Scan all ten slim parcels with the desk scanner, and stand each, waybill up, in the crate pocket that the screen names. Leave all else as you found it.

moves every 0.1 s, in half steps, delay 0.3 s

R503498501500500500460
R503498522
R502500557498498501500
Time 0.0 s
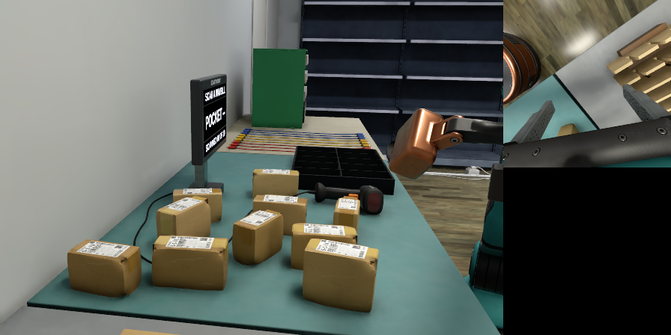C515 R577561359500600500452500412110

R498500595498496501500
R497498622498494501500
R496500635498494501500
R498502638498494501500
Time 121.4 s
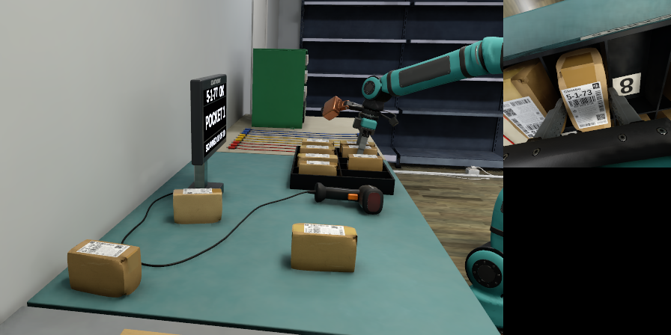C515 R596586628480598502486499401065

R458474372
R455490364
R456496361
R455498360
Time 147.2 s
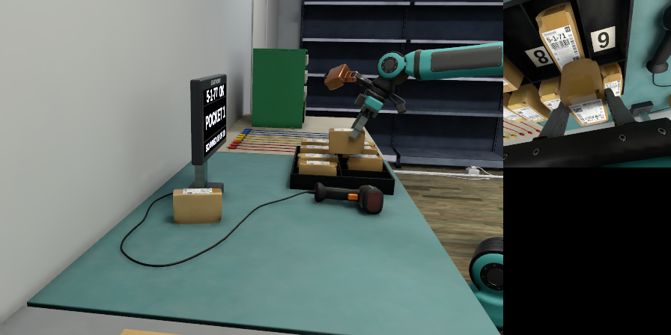C515 R581563586455589506485499401055

R554510563
R534508540
hold
hold
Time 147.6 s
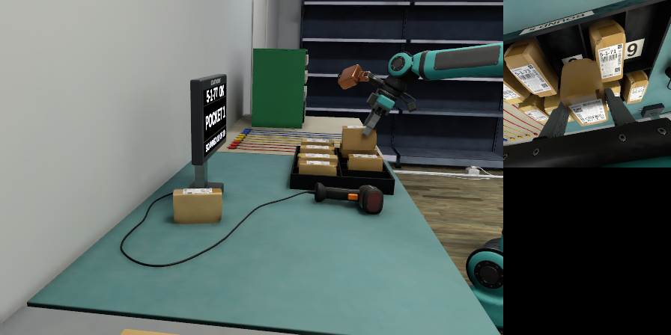C515 R594563602455589506486499401055

hold
R502498499
hold
hold
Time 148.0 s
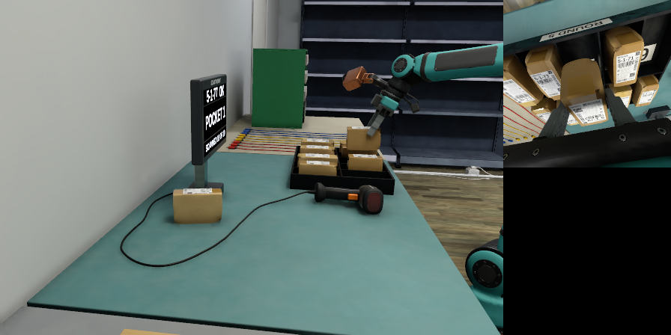C515 R598565607455589506486500401055

hold
R501498497
R501500497
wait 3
R502532499
R503568498
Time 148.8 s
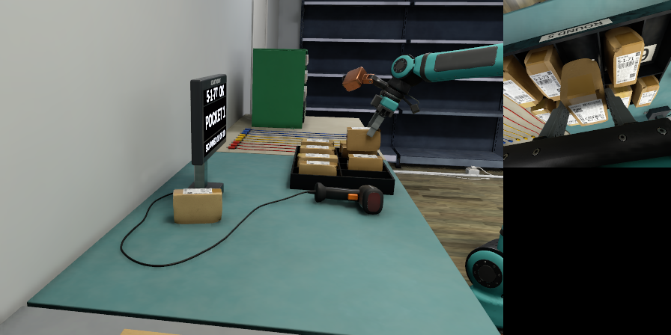C515 R598565607455589506486500401055

R502594496
R502596496
R502582496
R503562498
R503536498
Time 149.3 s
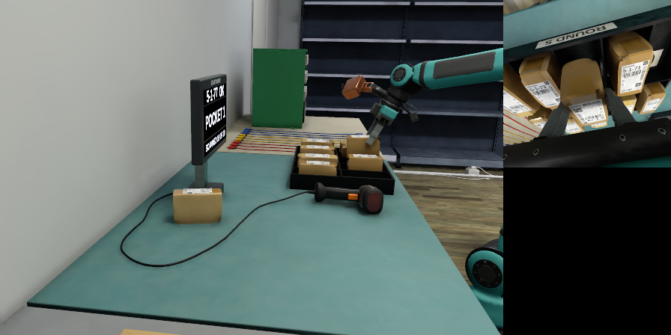C515 R598574607455589506486500401055

R503516498500500500510
R502502499500500500509
hold
hold
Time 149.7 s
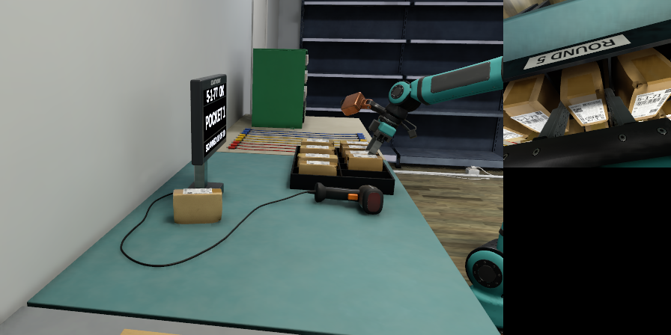C515 R598585607455589506486500401055

hold
hold
R501456497
R496418493500498500514
R476400468503498501500
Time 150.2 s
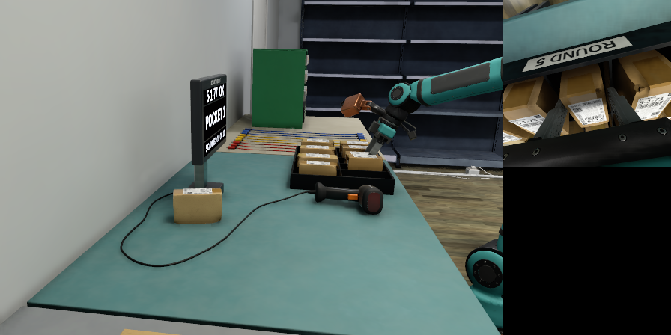C515 R598587607455589506486500401064

R451414441504496499500
R428446413506496498500
R416472399506494498500
R411490391506494498500
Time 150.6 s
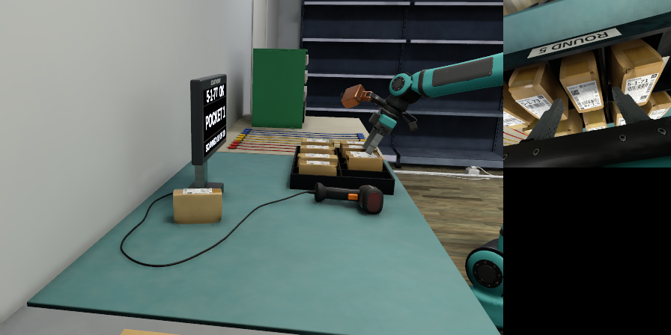C515 R597577605455589506486500401078

R407496389506494498500
R406498387506494498500
R404498388506492498500
R406498387506492498500
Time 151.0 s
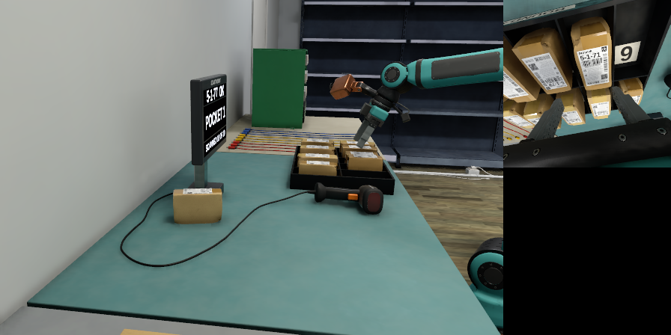C515 R584570590457590509489504401078

R407500389506492498500
R407500389506494498500
R406498387504494499500
R406500387504494499500
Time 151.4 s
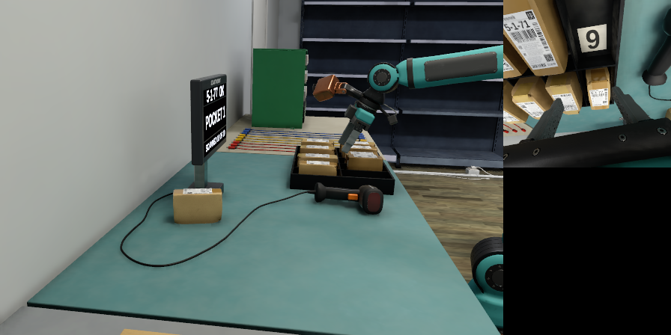C515 R571570574458590511492508401078

R406500387506494498500
R407500389506492498500
R404500388506492498500
R405500390506492498500
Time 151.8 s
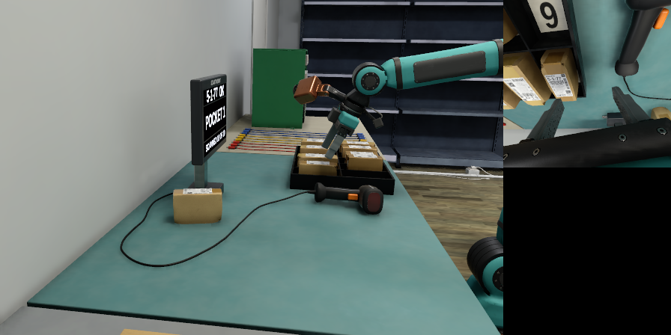C515 R553570554459590513496513401078

R405500390506494498500
R404500391506494498500
R403498394506494498500
R401498395506494498500
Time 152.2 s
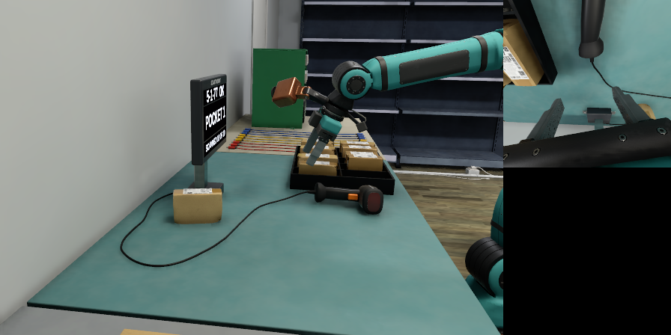C515 R538570536459590515500517401078

R403498397506494498500
R401498398506492498500
R399498402506492498500
R394498405506492498500
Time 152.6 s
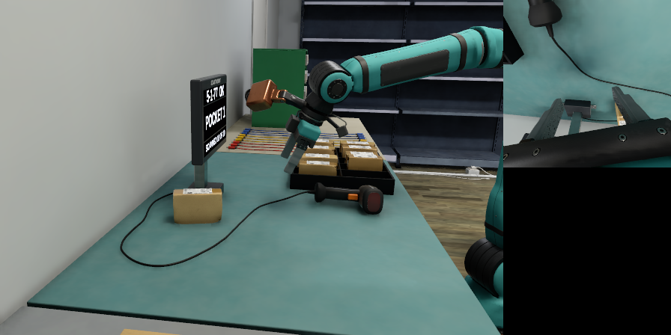C515 R521570518460590518504521402078

R391498409506494498500
R393498418506494498500
R398498429506494498500
R410496447
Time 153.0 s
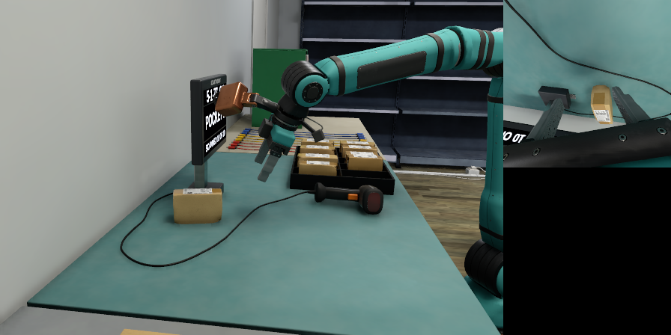C515 R504570501461590520508525403078

R427496462503496501500
R455496479
hold
R494496499
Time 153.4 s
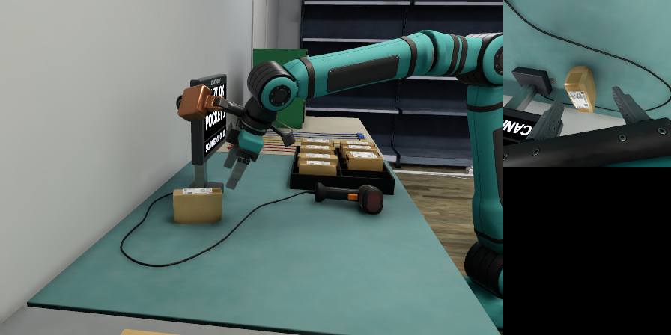C515 R487570488462590522512528405078

hold
hold
hold
hold
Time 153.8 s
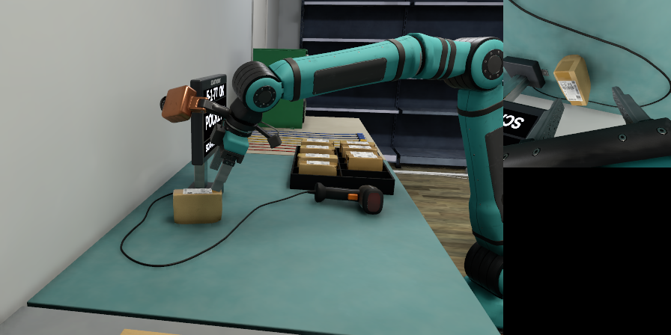C515 R481570485461590522512529405078

hold
R504496502
R504494502
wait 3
R505514526
R506534549500500500497
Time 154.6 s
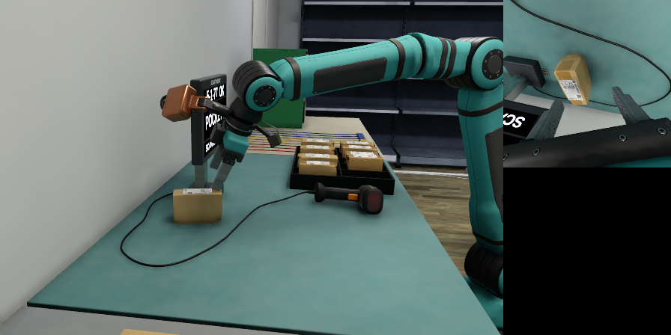C515 R481570486461589522512529405078

R503554570
R497566572
R488572558
R481570539
R479560523
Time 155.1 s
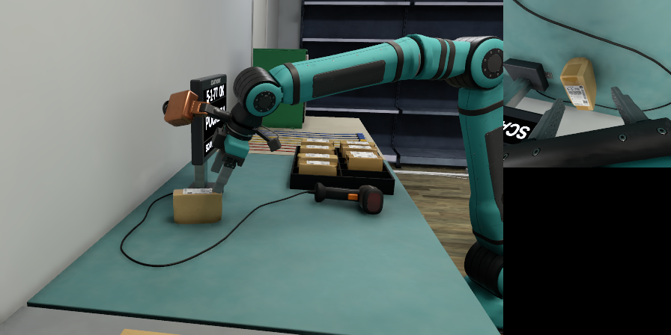C515 R481575492461589522512529405075

R483544514
R491526508
hold
hold
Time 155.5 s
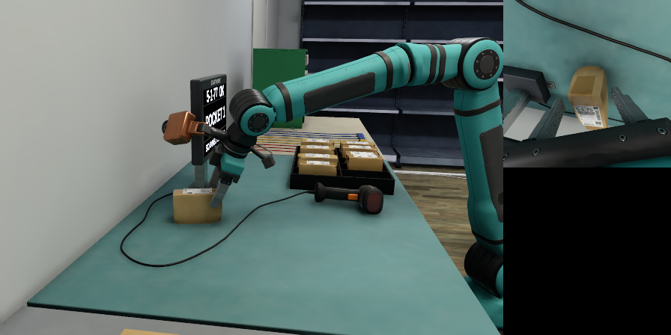C515 R478587500461590522512529405075

R503498501501500502497
R503496501
R503496501500500500497
hold
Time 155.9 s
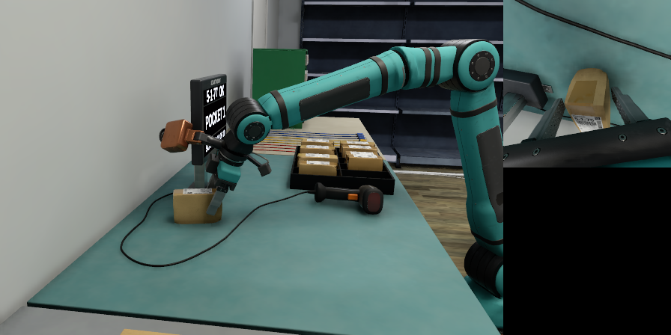C515 R476590501461590522512529405075

R503496501500500500497
hold
R503496501500500500497
hold
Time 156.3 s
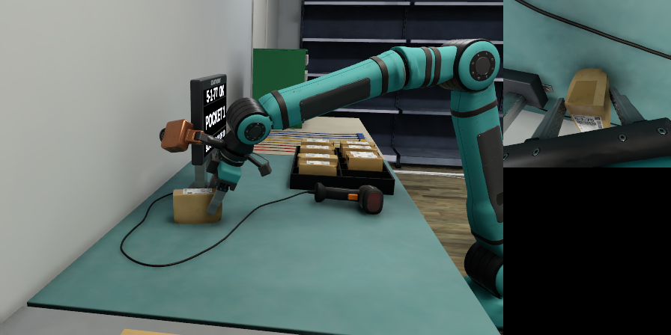C515 R476590501461589522512529405069

R501498502500500500497
hold
R503498501500500500497
hold
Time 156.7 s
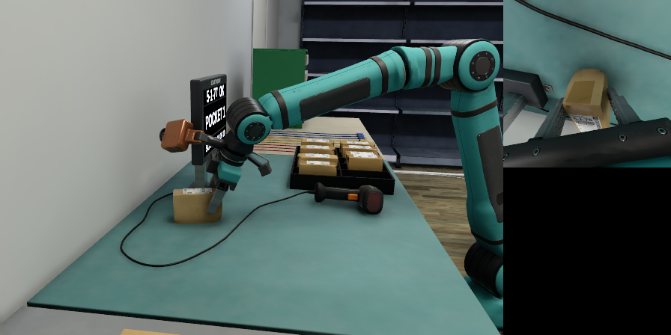C515 R476590501461589522512529405063

hold
R503498476
R502498453
R502498431501500502497
R502498424501500502497
R503498428
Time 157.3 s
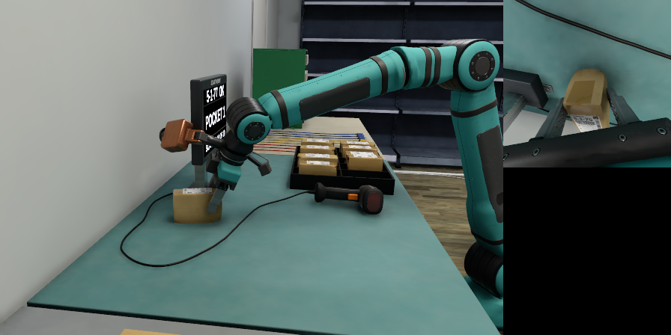C515 R476590500461590522512529405061

R504498437500500500497
R502498460
R503498479500500500521
hold
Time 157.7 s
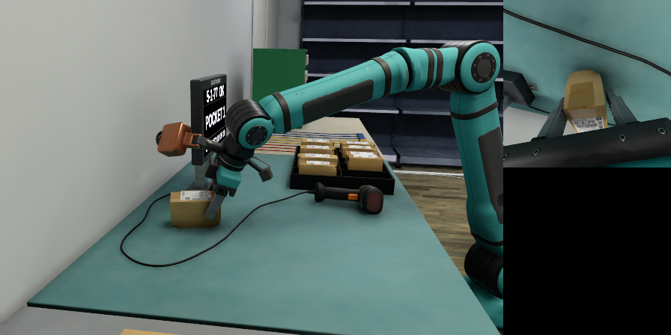C515 R477590489461589523512530405058

hold
hold
hold
hold
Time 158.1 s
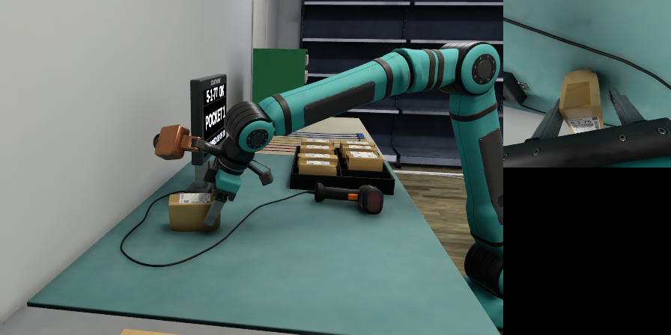C515 R477590483461589523512530405076

R499494503489500502500
R496490505479500504500
R493486507471502507500
R491486508467502508500
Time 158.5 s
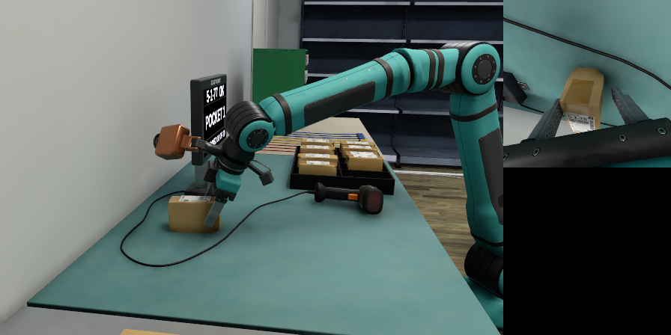C515 R477590483461589523512530405076

R491486508467502508500
R491486508469502508500
R494486506476502507500
R496490505482502505500
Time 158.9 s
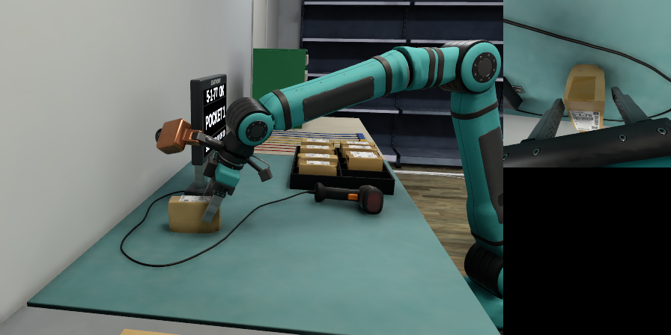C515 R475589484459590511511517402076

hold
hold
hold
R503496501500500500496
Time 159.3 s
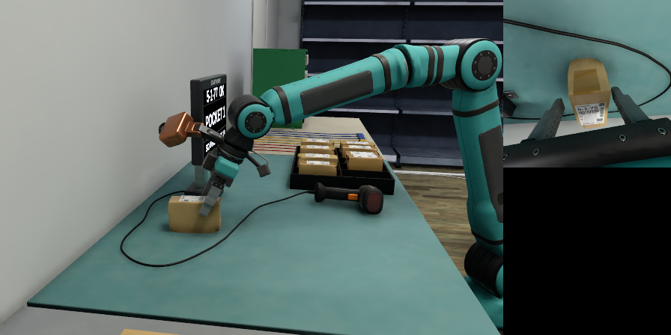C515 R474587485455589498509502400076

hold
R503496501500500500496
hold
R503496501498500501496
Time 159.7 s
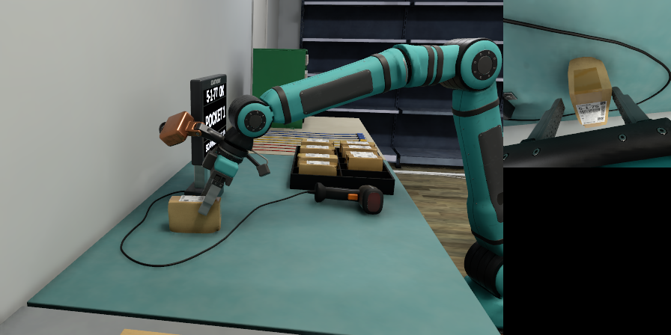C515 R474587485455589496509500400076

hold
R503496501500500500496
hold
R502498499500500500496
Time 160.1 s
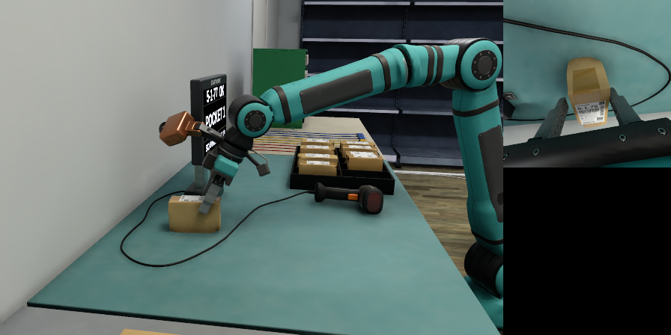C515 R474587485455589496509500400064

hold
R503496501500500500496
hold
R503496501501500502496
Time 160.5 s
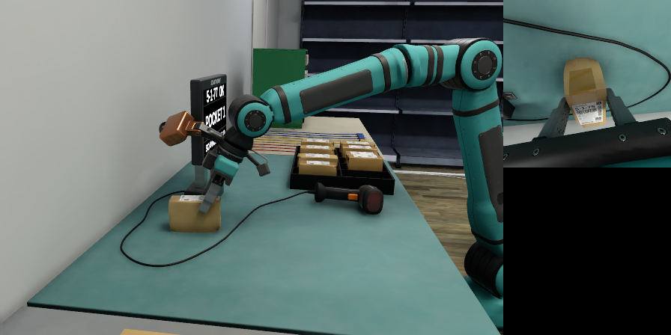C515 R474587485455589496509500400056

hold
R503498501500500500496
hold
R501498502500500500506
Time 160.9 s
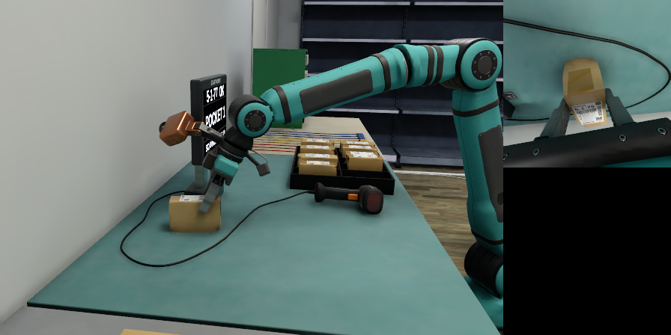C515 R474587485455589496509500400052

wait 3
R514470486498500501506
R529442471
R559416466
R587410469500498500500
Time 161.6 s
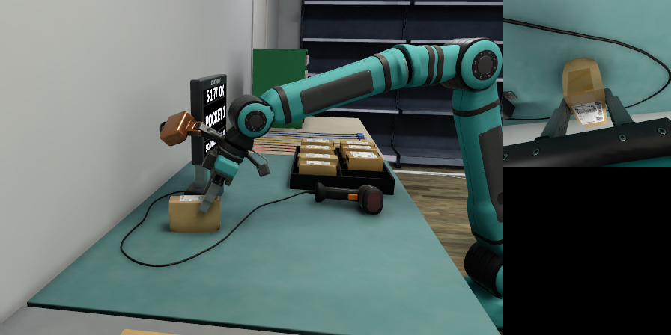C515 R474587485455589496509500400051

R608418479
R621426487
R626436502500502500500
R627446521
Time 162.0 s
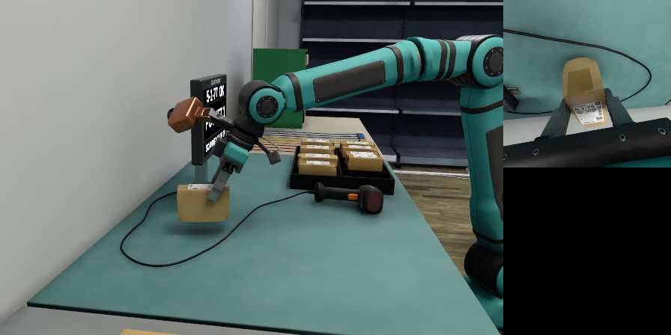C515 R481577481455589496509500400051

R627458543500504500500
R622470561500504500500
R617480578500506500500
R611486587500508500500
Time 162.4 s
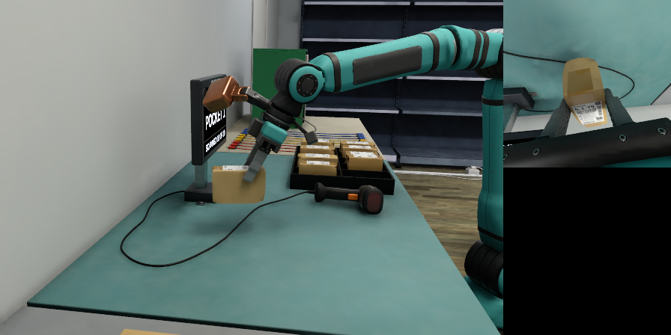C515 R498567480455589496509500400051

R606492595500508500500
R604496599500508500500
R602498600500508500500
R601498601502508499500
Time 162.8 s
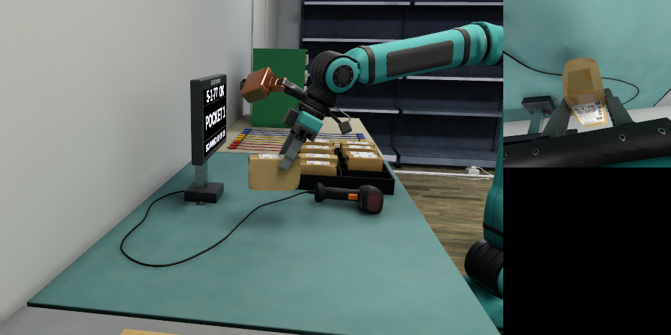C515 R520563492454589497506500400051

R601498601502508499500
R601500601502508499500
R602500603500508500500
R600500604500508500500
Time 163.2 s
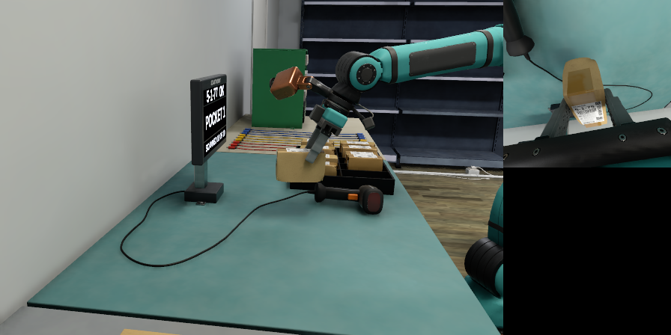C515 R537563508454589499501499400051

R599500602500508500500
R599500602502508499500
R601500601502508499500
R601500601503508501500
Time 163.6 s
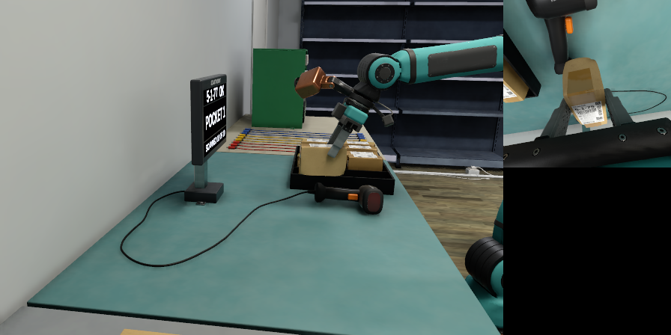C515 R553563525454589501497499400051

R601500601503508501500
R598500601503508501500
R593500597502508499500
R586500589502508499500
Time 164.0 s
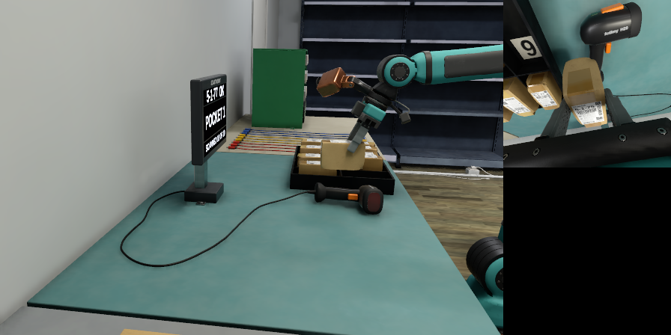C515 R570564542455589502493499400051

R571498575
R559498559502504499500
R537498538
hold
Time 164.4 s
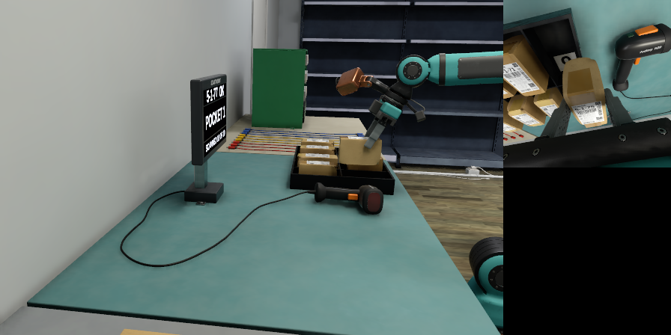C515 R583564557455589504489499401051

hold
hold
hold
hold
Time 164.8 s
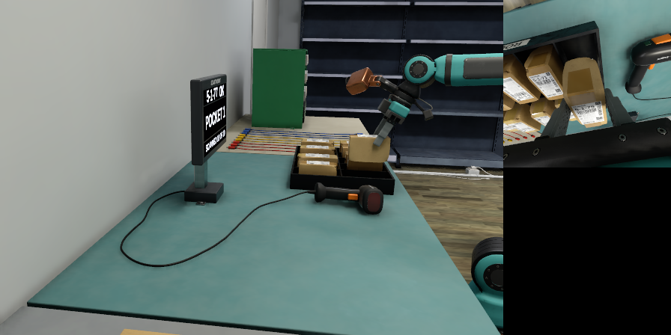C515 R593564566455589506487500401051

hold
R500498500
hold
R500500500
hold
R500498500
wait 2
R502534499
R503570498
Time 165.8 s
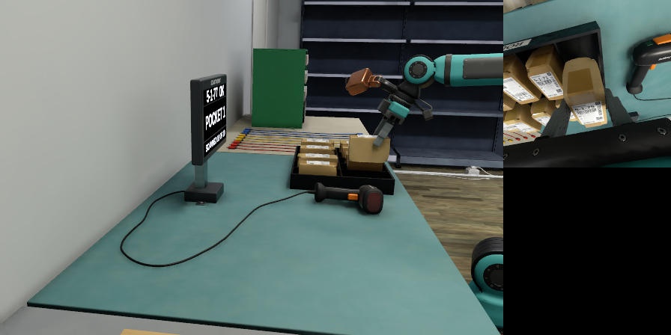C515 R592565566455589506487500401051

R505598497
R505598497
R503582498
R503562498
